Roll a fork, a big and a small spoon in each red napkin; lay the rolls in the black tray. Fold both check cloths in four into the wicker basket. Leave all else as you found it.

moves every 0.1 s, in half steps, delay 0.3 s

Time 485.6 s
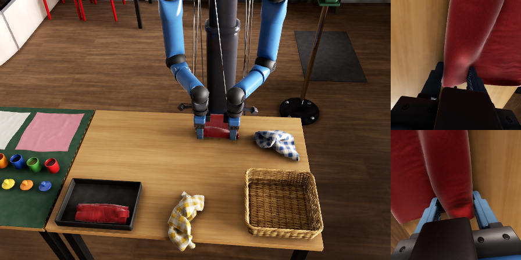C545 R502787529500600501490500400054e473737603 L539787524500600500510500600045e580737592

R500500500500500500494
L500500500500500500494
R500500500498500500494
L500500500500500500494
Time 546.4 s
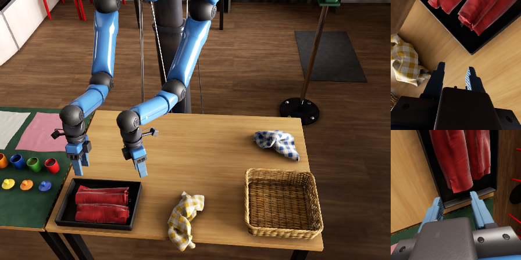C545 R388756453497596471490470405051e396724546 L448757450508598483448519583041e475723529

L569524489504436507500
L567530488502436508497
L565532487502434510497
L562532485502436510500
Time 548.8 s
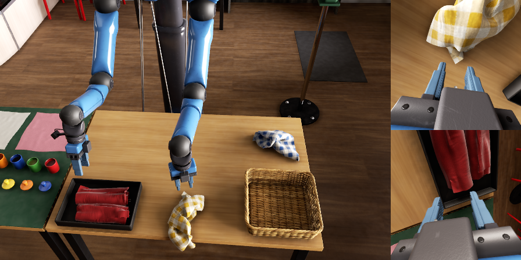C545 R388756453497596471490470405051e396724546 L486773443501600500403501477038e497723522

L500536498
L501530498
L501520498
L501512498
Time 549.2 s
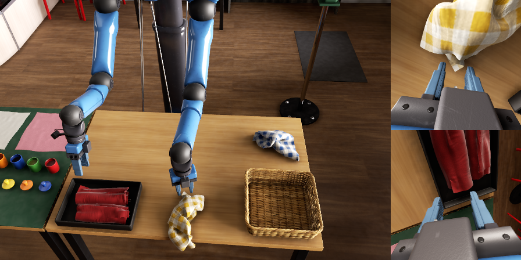C545 R388756453497596471490470405051e396724546 L486782443501600500403501477038e497723522

hold
L500500500
hold
hold
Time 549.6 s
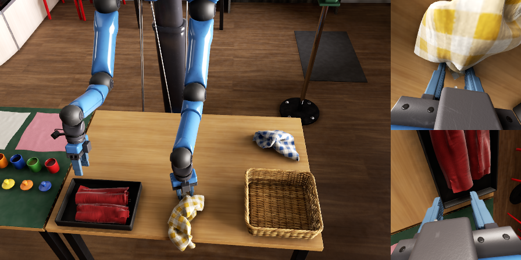C545 R388756453497596471490470405051e396724546 L486787443501600500403501477038e497722522

hold
L500502500
L500504500
L500504500
L500504502498500500493
L500506502
hold
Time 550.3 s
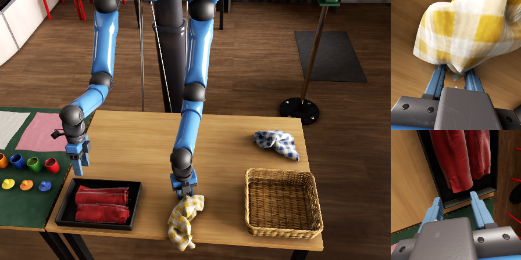C545 R388756453497596471490470405051e396724546 L486788443501600500403501477038e497722521

L500506500502500500497
hold
L500506502
L500506502500500502495
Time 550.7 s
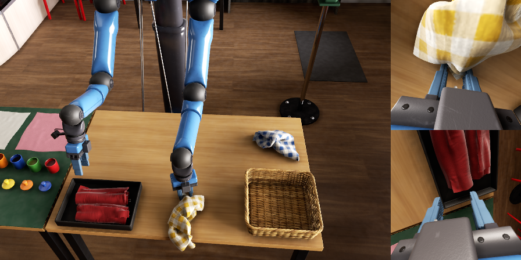C545 R388756453497596471490470405051e396724546 L486788443501600499403500477028e497722522

hold
L500506502502500500492
hold
hold
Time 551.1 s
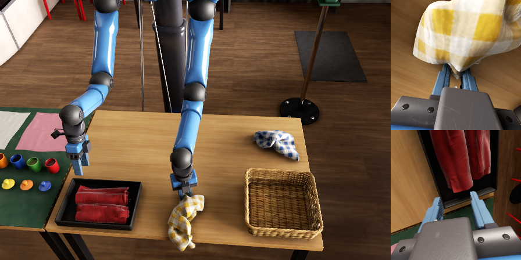C545 R388756453497596471490470405051e396724546 L486788443500600499403500477023e497723522

L500508502
L500508502500500500494
hold
L499508502500500502497
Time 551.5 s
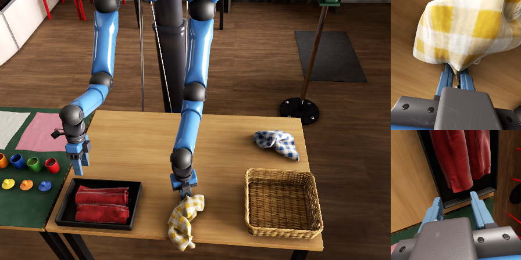C545 R388756453497596471490470405051e396724546 L486788443501600500403500477015e497722521

hold
hold
L500508502502500500500
hold
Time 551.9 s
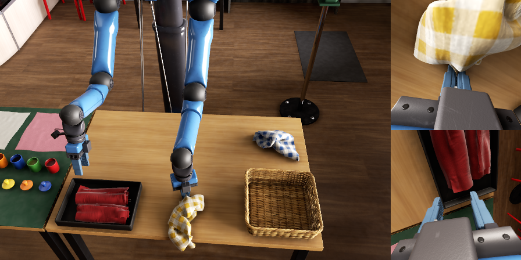C545 R388756453497596471490470405051e396724546 L486788443500600499403500476006e497723522

hold
L499508502500500500490
hold
hold
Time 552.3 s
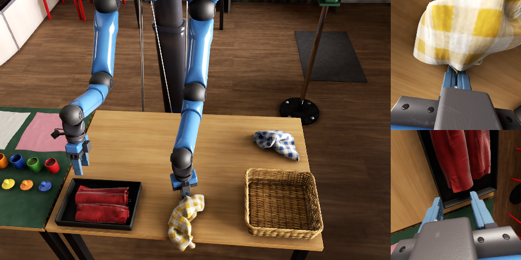C545 R388756453497596471490470405051e396724546 L486788443501600499403500476006e497722522

L499508502502500501500
hold
hold
hold
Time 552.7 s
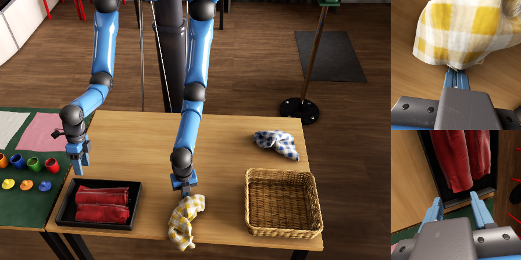C545 R388756453497596471490470405051e396724546 L486788443501600499403500476003e497723522

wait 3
R500498498 L500506502
R500492498e500492500 L500500502e500490500
R500482500e500482502 L498488500e500478500
R500470500e500472502 L498474500e500468498
R500460502e500464500 L500460502e500464500
R500452502e500460500 L500452502e500462502
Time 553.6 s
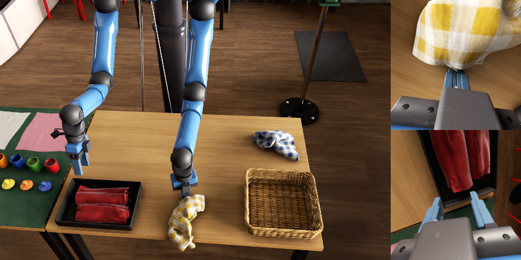C545 R388755453497596471490470405051e396723546 L486788443500600500403500476003e497722522

R500450502e500458498 L500448502e500462502
R500454500e500458500 L500452500e500460500
R500458500e500460500 L500458500e500458500
R500460500e500460502 L500460500e500460500
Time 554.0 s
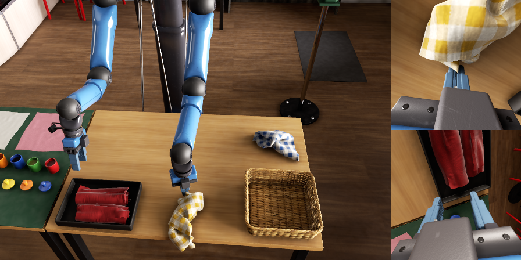C545 R388745453497595470490470405051e396713546 L486778443500600500403500476003e497712522

R500462500e500462502 L500462500e500460500
R500462500e500462502 L500462502e500460500
R500458502e500460502 L500458502e500460500
R500460502e500460502 L500460500e500458500
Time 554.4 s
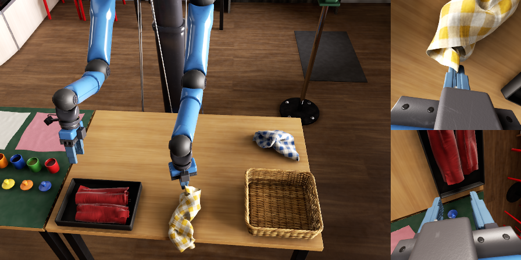C545 R388737453497596471490470405051e396706546 L486769443500600500403500476003e497705522

R500460500e500460502 L500460500e500458500
R500458500e500460500 L500458500e500460500
R500460500e500462500 L500460500e500462500
R500464500e500464502 L500464500e500462500
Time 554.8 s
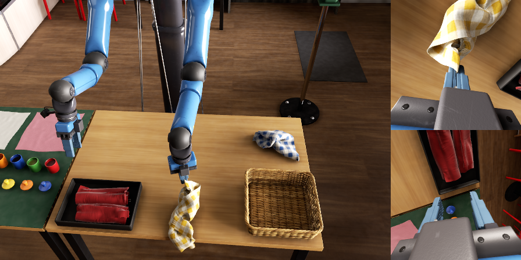C545 R388727453497596471490470405051e396695546 L486760443500600500403500476003e497694522

R500462500e500464502 L500462502e500462500
R500460502e500462502 L500460502e500462500
R500460502e500462502 L500460502e500460500
R500460500e500462502 L500460500e500458500
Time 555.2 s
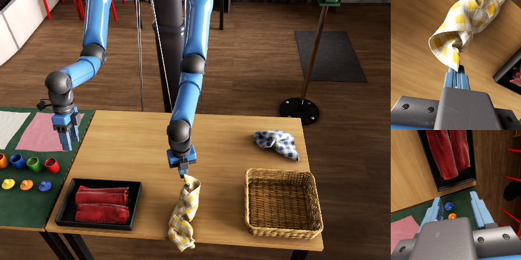C545 R388718453497596471490470405051e396686546 L486751443500600500403500476003e497685522

R500460500e500462500 L500460500e500460500
R500460500e500462500 L500460500e500462500
R500462500e500464502 L500462500e500462500
R500464502e500464502 L500464500e500462500
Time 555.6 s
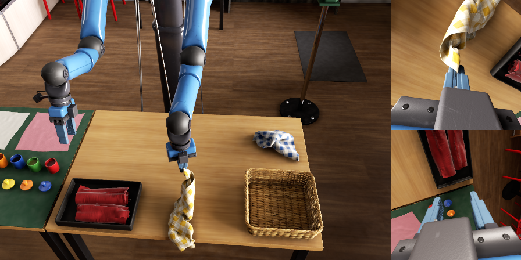C545 R388710453497596470490470405051e396679546 L486743443500600500403500476003e497679522

R500470502e501466504 L500468502e500462500
R500478500e501470504 L500478502e500466500
R500488500e500484502 L500490500e500480500
hold
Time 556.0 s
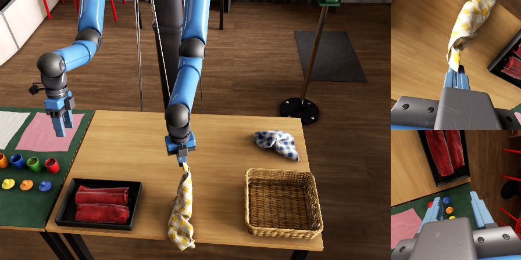C545 R388701453497596471490470405051e396669546 L486734442500600500403500476003e497668522

R500500500 L500498500
hold
hold
hold
